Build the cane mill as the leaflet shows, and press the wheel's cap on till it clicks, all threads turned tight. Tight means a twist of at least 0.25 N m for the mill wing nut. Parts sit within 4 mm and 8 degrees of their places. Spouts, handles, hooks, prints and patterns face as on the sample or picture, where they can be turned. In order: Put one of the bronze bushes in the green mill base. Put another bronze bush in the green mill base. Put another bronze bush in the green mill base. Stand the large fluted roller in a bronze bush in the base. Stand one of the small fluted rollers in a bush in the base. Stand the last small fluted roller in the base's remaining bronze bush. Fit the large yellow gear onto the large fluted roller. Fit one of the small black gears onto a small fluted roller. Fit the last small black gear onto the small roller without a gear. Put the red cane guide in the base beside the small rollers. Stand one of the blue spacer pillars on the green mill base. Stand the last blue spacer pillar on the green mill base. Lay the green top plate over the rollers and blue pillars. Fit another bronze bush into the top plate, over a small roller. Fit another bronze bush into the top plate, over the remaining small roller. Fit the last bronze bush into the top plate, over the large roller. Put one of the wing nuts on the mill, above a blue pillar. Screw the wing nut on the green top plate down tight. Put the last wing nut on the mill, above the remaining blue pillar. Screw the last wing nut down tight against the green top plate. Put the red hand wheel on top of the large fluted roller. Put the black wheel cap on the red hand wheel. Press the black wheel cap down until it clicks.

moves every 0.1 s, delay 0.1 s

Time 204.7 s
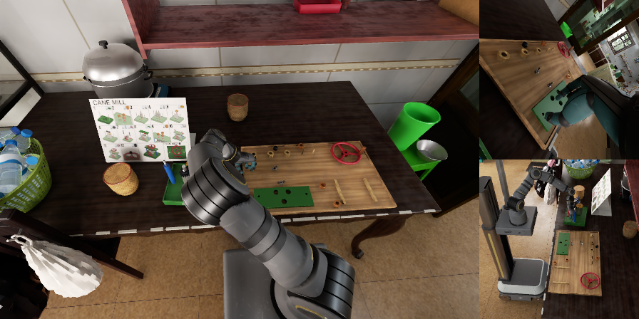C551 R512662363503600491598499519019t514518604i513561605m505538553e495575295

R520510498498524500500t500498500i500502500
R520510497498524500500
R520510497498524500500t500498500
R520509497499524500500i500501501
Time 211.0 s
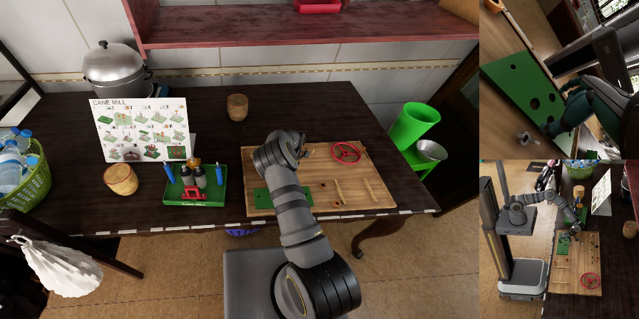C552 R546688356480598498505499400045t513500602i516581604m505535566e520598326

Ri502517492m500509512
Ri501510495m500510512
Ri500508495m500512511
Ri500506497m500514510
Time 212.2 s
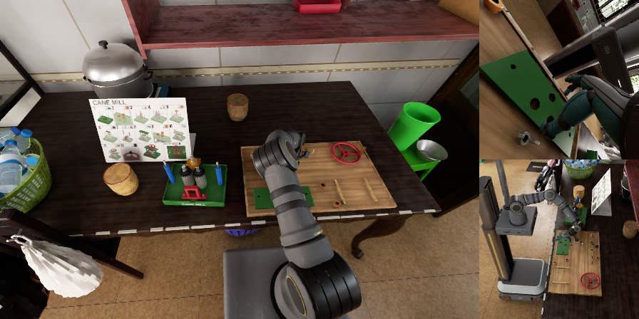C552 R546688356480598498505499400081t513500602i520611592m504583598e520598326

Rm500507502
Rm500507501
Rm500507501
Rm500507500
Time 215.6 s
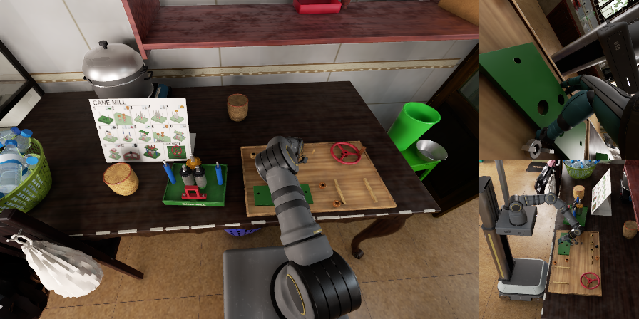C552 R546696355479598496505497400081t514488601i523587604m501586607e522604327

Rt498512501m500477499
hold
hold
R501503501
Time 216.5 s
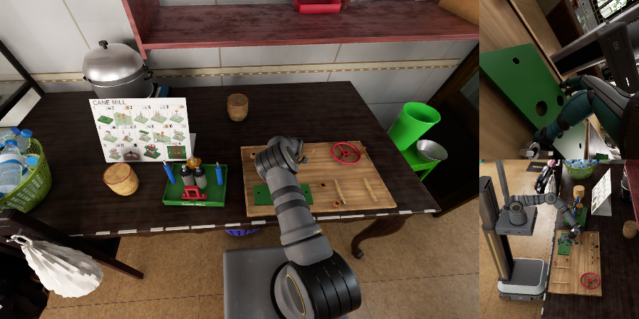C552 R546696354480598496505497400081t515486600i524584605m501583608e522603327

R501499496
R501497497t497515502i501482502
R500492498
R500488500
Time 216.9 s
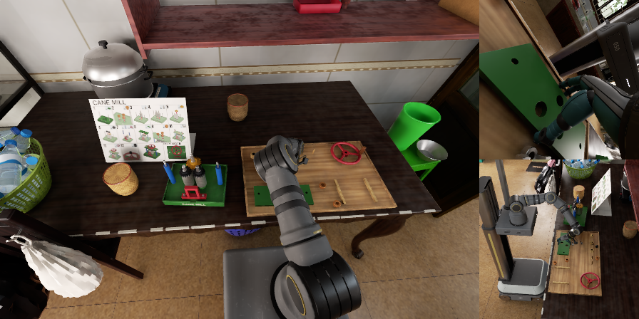C552 R546695353479598496505497400081t515485600i525583605m501582608e521602326

R499482501501499500500
R497479501501497500500t498516502i499482502
R492475502501492500500
R486474502500486500500
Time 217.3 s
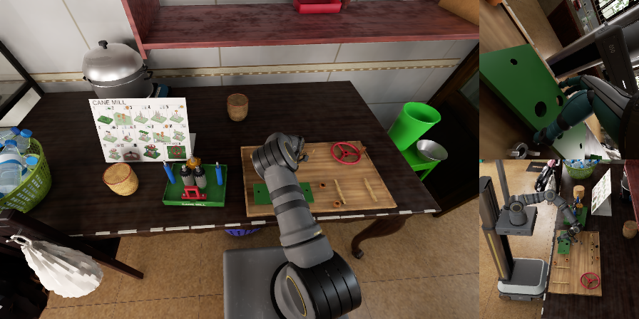C552 R545689353479598497508499400081t515485600i525583605m501582608e519597325

R480473504500481500500
R476474504500478500500
R474474505500476500500
R473475505500476500500e475489486
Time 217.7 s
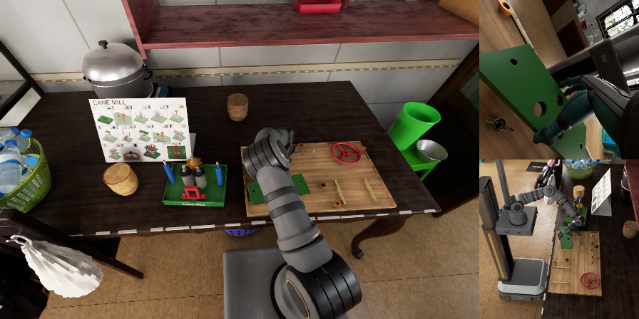C552 R538682354481598493528499404081t515485600i525583605m501582608e514593322

R473475505500476500500
R473475505500476500500
R474475505500476500500
R474475505500476500500
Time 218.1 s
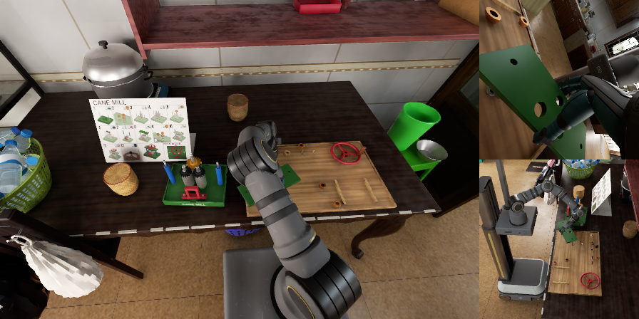C552 R530675356484598488554499416081t515485600i525583605m501582608e506589317

R474475506500476501500
R474475506500476501500
R474474505500476500500
R474474505500476500500
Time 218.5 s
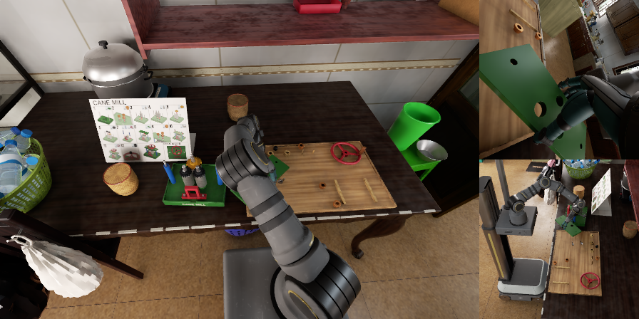C552 R521667358487598484575499434081t515485600i525583605m501582608e501585312

R473474505500476500500
R474475505500475500500
R474477505500475500500
R474478505500476500500
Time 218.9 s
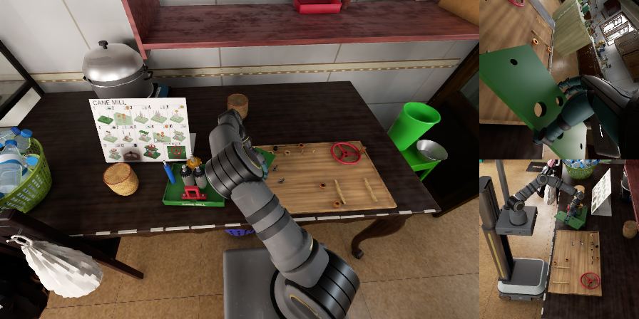C552 R511658360493598481592498461081t515485600i525583605m501582608e496581305

R474480505500476500500
R474481505500476500500
R474482505500476500500
R475483505500476501500
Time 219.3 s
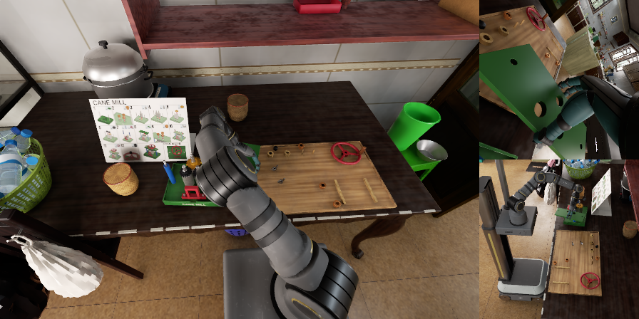C551 R506651362499598480599498488081t515485600i525583605m501582608e498577301

R475483505500476501500
R475483505500476501500
R474483505500476500500
R474485505500476500500
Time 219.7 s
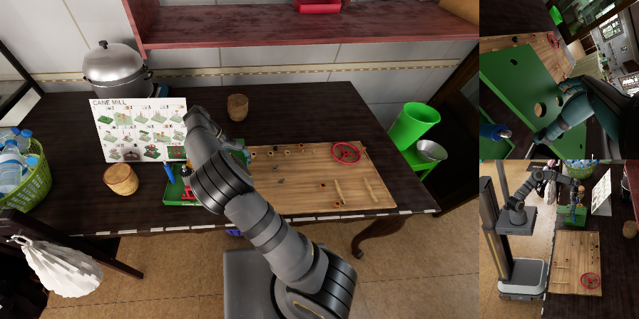C551 R498646364505598480599499516081t515485600i525583605m501582608e497574297

R474486505500476500500
R475488505500476500500
R475489505500476500500
R475490505500476500500
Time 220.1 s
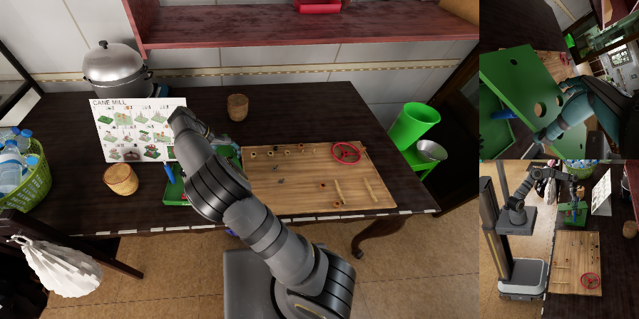C551 R490643365510598482592498540081t515485600i525583605m501582608e496573294

R475491504500476500500
R476491504500476500500
R476493504500475501500
R475494505500475501500
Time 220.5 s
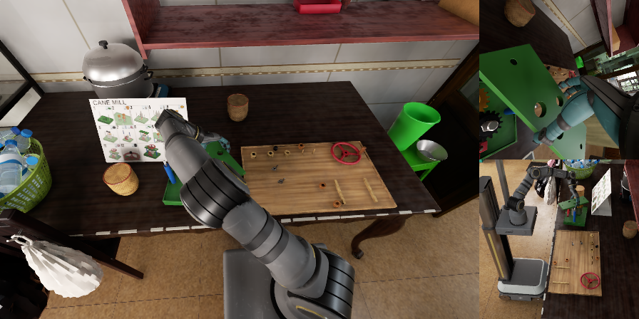C551 R482641367515598485577498563081t515485600i525583605m501582608e495572291

R475494505500476501500
R475495504500476500500
R476495504500476500500
R476496504500476500500
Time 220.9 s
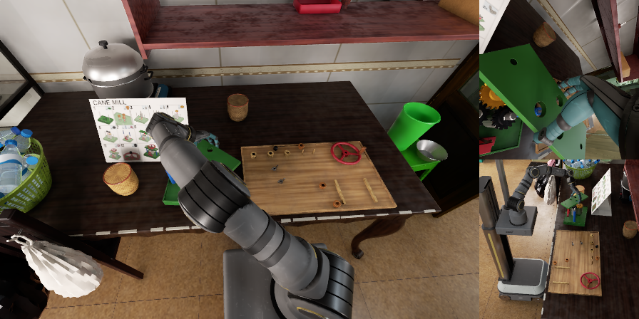C551 R472640369519598490553498585081t515485600i525583605m501582608e495570288

R476497504500476500500
R476499504500476500500
R475502503500476501500
R476505503500476501500
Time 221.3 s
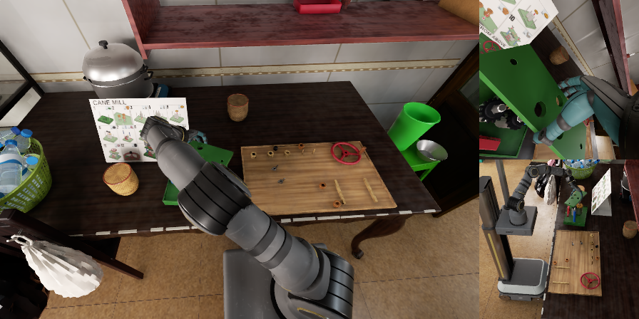C551 R464640370521598495528498596081t515485600i525583605m501582608e495569287

R479508503500478501500
R483510503500482500500
R489510502500488500500
R494508501500493500500
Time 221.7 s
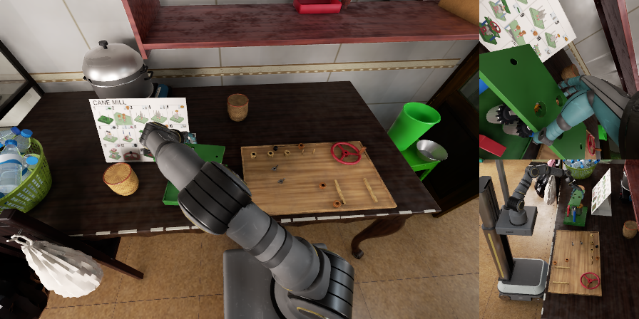C551 R458644371521598500506499600081t515485600i525583605m501582608e495570288

R498504501
hold
hold
hold
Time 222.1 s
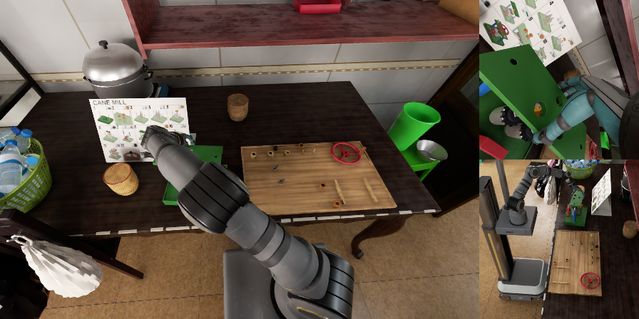C551 R457645372521598501503499600081t515485600i525583605m501582608e495570288

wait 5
R502497499
hold
hold
R501497500
hold
hold
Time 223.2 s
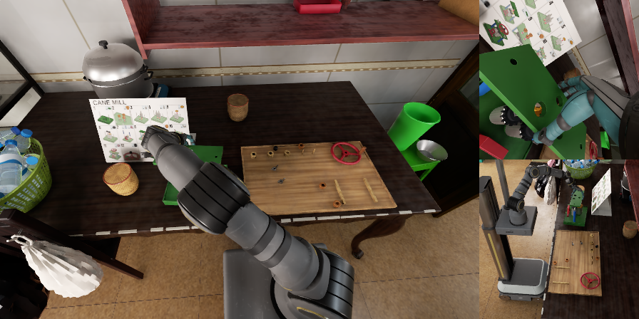C551 R457645372521598501503498600081t515485600i525583605m501582608e495570288

R501498501501499501500
R501500501501498502500
R502503501502498502500
R503506501502498502500
R502508501
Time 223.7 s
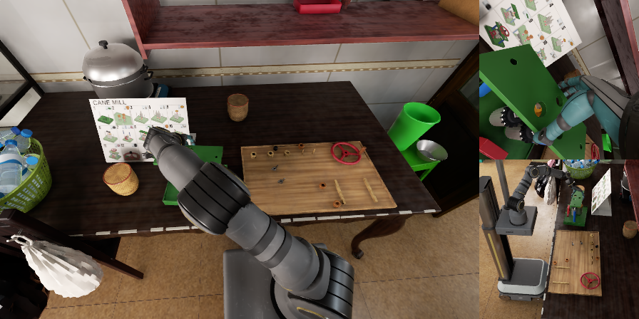C551 R457647372519598503502497600081t515485600i525583605m501582608e495570287

R501509500
R501507500
R500504500
R501501500
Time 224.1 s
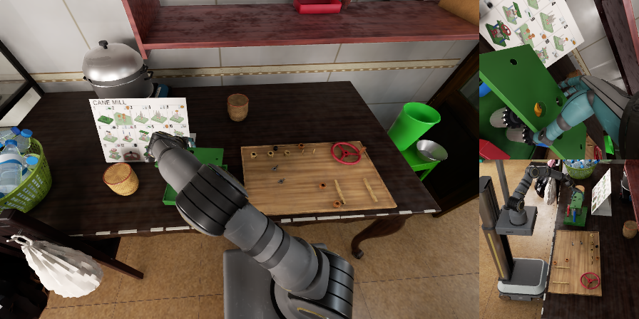C551 R457650372518598504501496600081t515485600i525583605m501582608e494571287

hold
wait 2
R501498500
R501499500
R501501500
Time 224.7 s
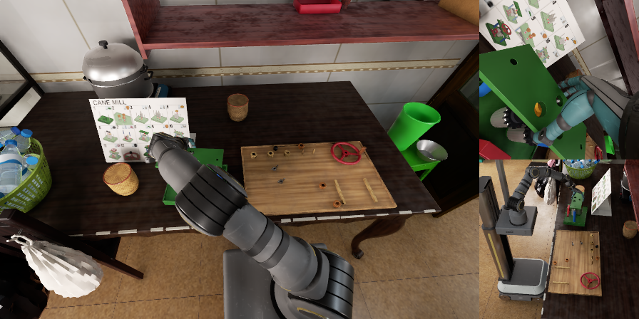C551 R457651372518598504501496600081t515485600i525583605m501582608e494571287

R501502500
R501503500
R501504500
R501504500
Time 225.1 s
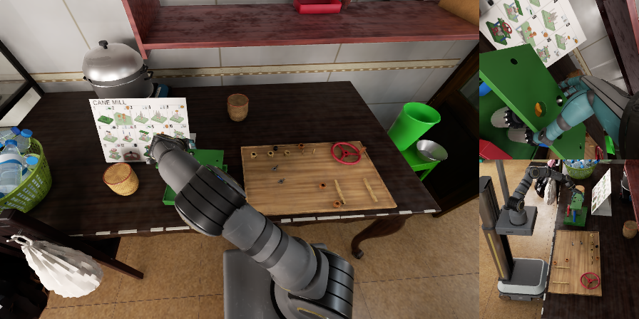C551 R457652372518598504501496600081t515485600i525583605m501582608e493572288

R501504500
R501504500
R501505499
R501505499
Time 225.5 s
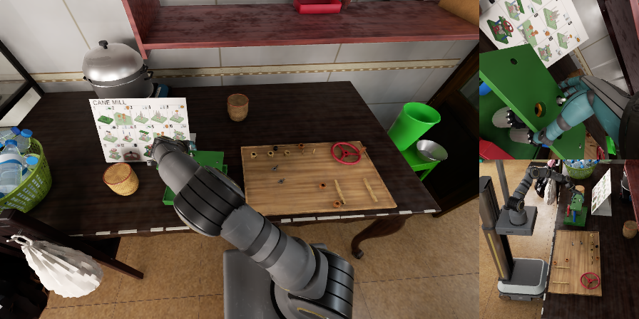C551 R457655372518598504501496600081t515485600i525583605m501582608e493573288

R501505500
R501504500
R501504500
R501504500
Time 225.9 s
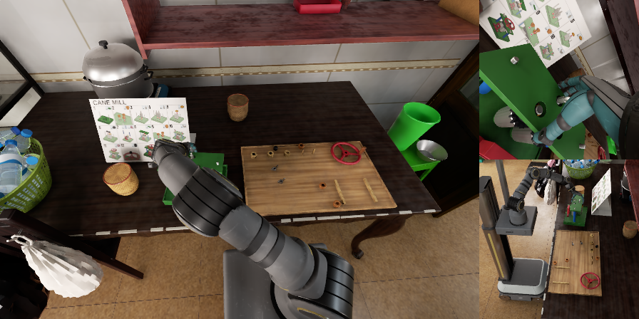C551 R457657372518598504501496600081t515485600i525583605m501582608e492574288

R501504500
R501504500
R501506500
R501497500
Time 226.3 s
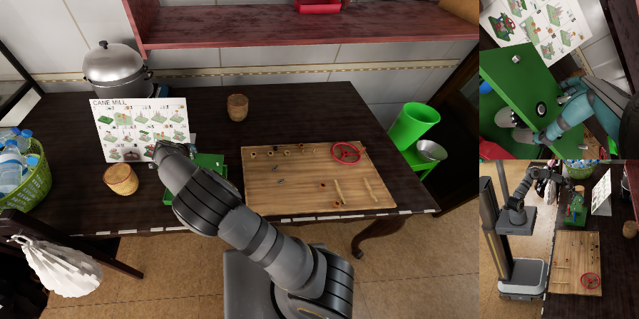C551 R457658373518598504501496600081t515485600i525583605m501582608e491574288

R501497500
hold
hold
hold
